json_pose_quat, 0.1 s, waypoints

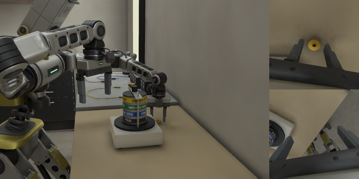R 340 -230 1053, 0 0 -100, -50 -86 0, 110. L 551 211 804, 0 0 -100, 100 7 0, 50. Base. Camera 537 -1068 1298, -8 96 -26, 100 8 0
{"right": {"position": [0.340, -0.230, 1.053], "rotation": [0.001, -0.966, 0.260, 0.000], "gripper": 0.110}, "left": {"position": [0.551, 0.211, 0.804], "rotation": [0.000, 0.683, 0.730, -0.002], "gripper": 0.050}, "base": [0.000, 0.000, 0.000]}

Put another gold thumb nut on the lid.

{"right": {"position": [0.340, -0.230, 1.054], "rotation": [0.002, -0.966, 0.257, 0.001]}, "left": {"position": [0.551, 0.211, 0.795], "rotation": [0.002, 0.685, 0.728, 0.000]}, "base": [0.001, 0.000, 0.000]}
